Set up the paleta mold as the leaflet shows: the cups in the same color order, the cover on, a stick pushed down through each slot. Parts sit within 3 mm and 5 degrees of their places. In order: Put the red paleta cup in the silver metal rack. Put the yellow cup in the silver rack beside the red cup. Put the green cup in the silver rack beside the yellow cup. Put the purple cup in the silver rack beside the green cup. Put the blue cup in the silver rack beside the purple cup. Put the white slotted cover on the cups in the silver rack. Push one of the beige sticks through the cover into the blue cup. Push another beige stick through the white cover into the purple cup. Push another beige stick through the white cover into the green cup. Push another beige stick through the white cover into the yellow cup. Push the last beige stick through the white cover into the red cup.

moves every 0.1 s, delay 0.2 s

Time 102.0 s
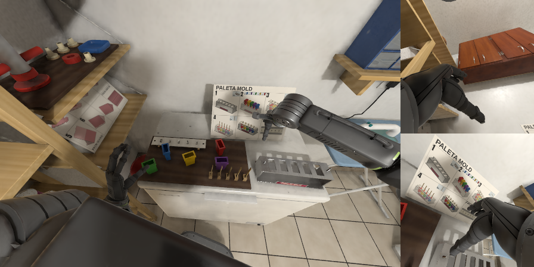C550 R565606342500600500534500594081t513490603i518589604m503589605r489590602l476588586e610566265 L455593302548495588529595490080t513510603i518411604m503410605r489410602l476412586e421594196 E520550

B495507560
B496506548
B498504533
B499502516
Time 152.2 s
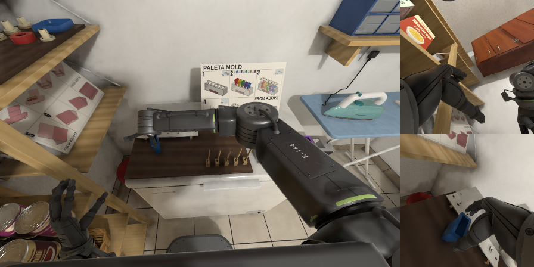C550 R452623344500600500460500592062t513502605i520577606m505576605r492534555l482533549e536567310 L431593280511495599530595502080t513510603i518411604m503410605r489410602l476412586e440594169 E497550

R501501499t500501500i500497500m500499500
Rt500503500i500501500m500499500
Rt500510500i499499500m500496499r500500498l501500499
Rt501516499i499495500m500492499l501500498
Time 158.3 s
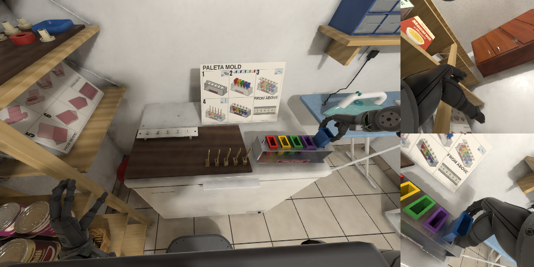C550 R627613340499600499499501600054t513506605i520573606m506573605r491535547l482535543e629553244 L431593280511494599530595502080t513510603i518411604m503410605r489410602l476412586e439594169 E497550

R499520499
R499511499
R499505499t500512499i500495499m499493499r500501500
R499502500t500504500i500498500m500498500
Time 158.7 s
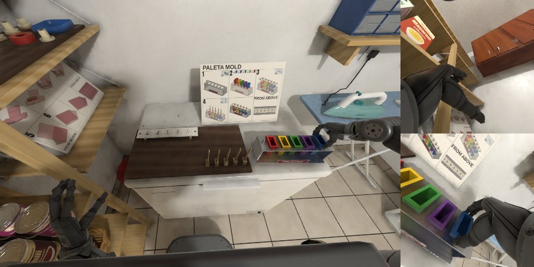C550 R627621339499600500499500600054t513506605i520573606m506573605r491535547l482535543e629553246 L431593280511494599530595502080t513510603i518411604m503410605r489410602l476412586e439594169 E497550

R499501500t500499500i500501500m500501500r500499500
Rt500499500i500502500r500499500
Rt500499500i500502500m500502500
Rt500498500i500503500m500503500
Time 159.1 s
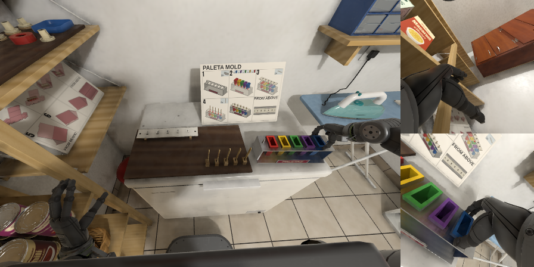C550 R627622340499600500499500600059t513503604i520575605m506574605r491535548l482535543e629554247 L431593280511494599530595502080t513510603i518411604m503410605r489410602l476412586e439594169 E497550

Rt500494500i500505500m500507500r500500501l500499501
Rt500495500m500507500l500500502
Rm500506500r500499505l500499504
R499498500t500498500i500502500r500499504l500499502
R498490500m500501500l501498503
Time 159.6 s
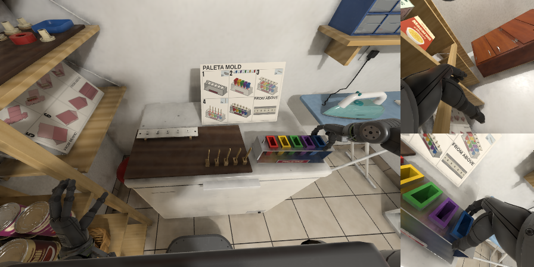C550 R627622340499600500499500600070t513498604i520580605m506581605r491534550l482535545e629554246 L431593280511494599530595502080t513510603i518411604m503410605r489410602l476412586e439594169 E497550

R496479500r500500502l501499503
R486471501m500499500
R472468503r500500502
R455473506r500500502l500500501
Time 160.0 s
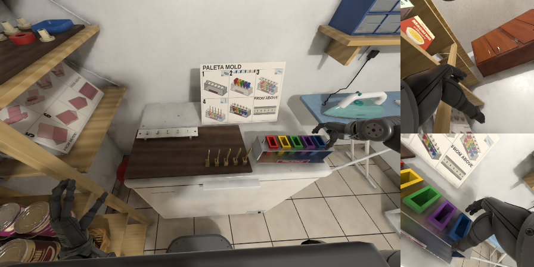C550 R626617340499600500499500600072t513497604i520581605m506582605r492534553l482533549e629553245 L431593280511494599530595502080t513510603i518411604m503410605r489410602l476412586e439594169 E497550

R443481509
R435490510
R433496510500499500500
R432500510
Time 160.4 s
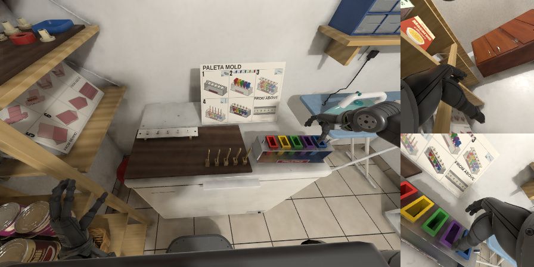C550 R606609343500600500499500600072t513497604i520581605m506581605r492534555l482533550e629552248 L431593280511494599530595502080t513510603i518411604m503410605r489410602l476412586e439594169 E497550

R432502510
R432504510500499500500e488499542
R433504510e486497544
R432503509
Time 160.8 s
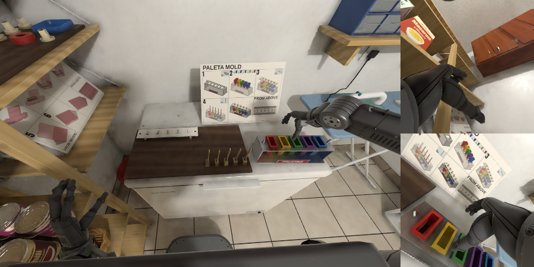C550 R583611347500600500498500600072t513497604i520581605m506581605r492534555l482533550e626553260 L431593280511494599530595502080t513510603i518411604m503410605r489410602l476412586e439594169 E497550

R433504509
R432503509500499500500
R433504510
R433503509e463502549
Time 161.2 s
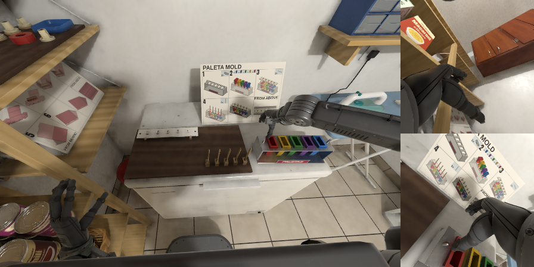C550 R563612350500600500498500600072t513497604i520581605m506581605r492534555l482533550e619552277 L431593280511495599530595502080t513510603i518411604m503410605r489410602l476412586e439594169 E497550

R433504509e459502547
R433503509501499501500e456502544
R433504509
R433503509
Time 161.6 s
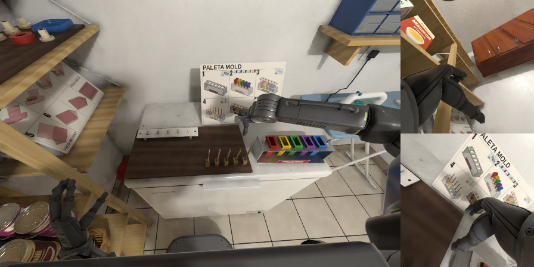C550 R540613353500600499497501600072t513497604i520581605m506581605r492534555l482533550e606553293 L431593280511495599530595502080t513510603i518411604m503410605r489410602l476412586e439594169 E497550

R433503509
R433503508501499500500e443505531
R433504508
R434503509
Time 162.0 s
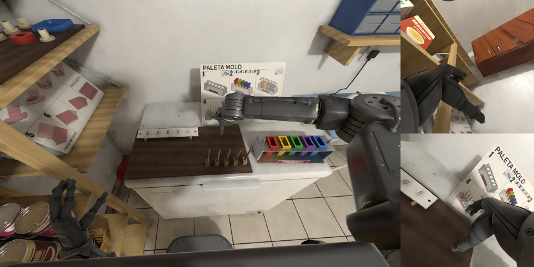C550 R514615357500600500496500600072t513497604i520581605m506581605r492534555l482533550e588556306 L431593280511495599530595502080t513510603i518411604m503410605r489410602l476412586e439594169 E497550

R434504509e437500518
R434504509e434497514
R434505509501499500500e432497509
R435507509e433505503
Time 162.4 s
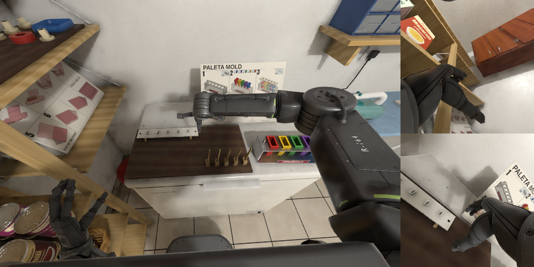C550 R494616360500600500496500600072t513497604i520581605m506581605r492534555l482533550e566556313 L431593280511495599530595502080t513510603i518411604m503410605r489410602l476412586e440594169 E497550

R436510509e432516497
R440518509e436532489
R446524508e439536483
R462528505e454532482
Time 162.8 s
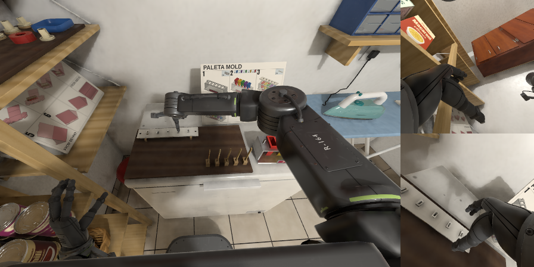C550 R472620364501600500495500600072t513497604i520581605m506581605r492534555l482533550e543560313 L431593280511495599530595502080t513510603i518411604m503410605r489410602l476412586e440594169 E497550

R478527503e469524485
R492519501e486516491
hold
hold
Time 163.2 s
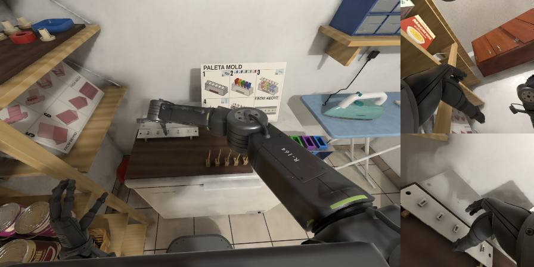C550 R461629366500600500495500600072t513497604i520581605m506581605r492534555l482533550e529570308 L431593280511495599530595502080t513510603i518411604m503410605r489410602l476412586e440594169 E497550

hold
hold
hold
hold
R502499499
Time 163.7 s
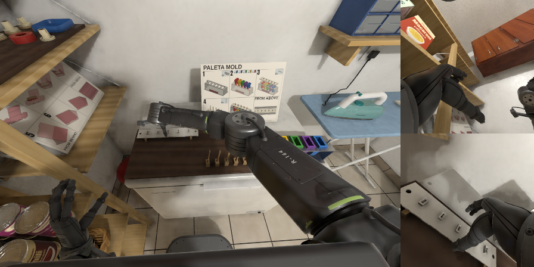C550 R461630366500600500495500600072t513497604i520581605m506581605r492534555l482533550e529571307 L431593280511494599530595502080t513510603i518411604m503410605r489410602l476412586e440594169 E497550

R503499499
R503499499
hold
hold
hold
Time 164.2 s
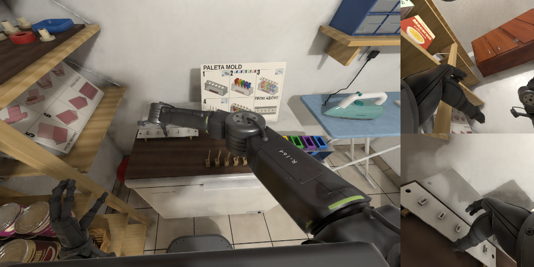C550 R462630366500600500495500600072t513497604i520581605m506581605r492534555l482533550e530571308 L431593280511494599530595502080t513510603i518411604m503410605r489410602l476412586e440594169 E497550

R502508499
R502516499
R501521499499500501500e496519492
R501520499t500503500i499498500m500497500e496517493
R501514498t500509500i499492500m500491500e497512495
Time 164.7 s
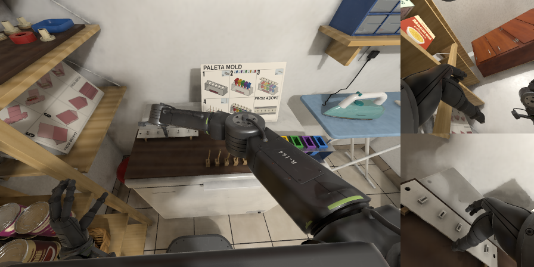C550 R462633366500600500495500600072t513497604i520581605m506581605r492534555l482533550e529573306 L431593280511494599530595502080t513510603i518411604m503410605r489410602l476412586e440594169 E497550

R501508499t500512500i500488500m500488500
Rt500511500i500489500m500489500
Rt500504500i500499500m500498500
Rt500511500i500498500m500497500r500500498l500500498
